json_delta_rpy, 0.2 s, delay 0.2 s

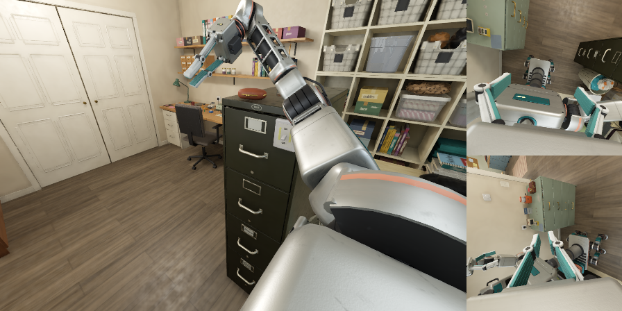R 527 -434 427, 12 79 -60, 14 -62 -78, 21. L 342 -26 512, 0 0 -100, 0 -100 0, 144. Camera 98 -72 468, 55 -69 -46, -78 -62 0

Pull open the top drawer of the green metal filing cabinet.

{"right": {"position": {"x": -1.6, "y": -26.0, "z": -38.7}, "rotation": {"roll": -12.0, "pitch": 2.6, "yaw": -1.5}}}
